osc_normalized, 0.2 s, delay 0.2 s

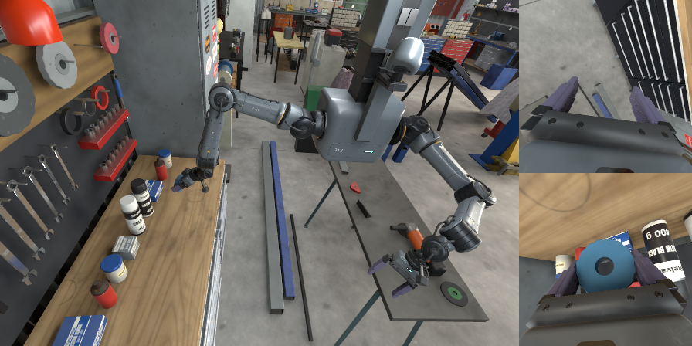R 15 -796 114, -23 -71 -66, 95 -32 1, 89. L 550 31 180, 9 -48 -87, -60 -72 34, 94. Base. Camera 957 -487 989, -77 8 -64, 3 100 9

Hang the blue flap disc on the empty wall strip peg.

[-0.046, -0.058, 0.285, -0.082, 0.011, 0.056, -0.70, 0.000, 0.000, 0.000, 0.000, 0.000, 0.000, -1.00, 0.000, 0.000, 0.000]
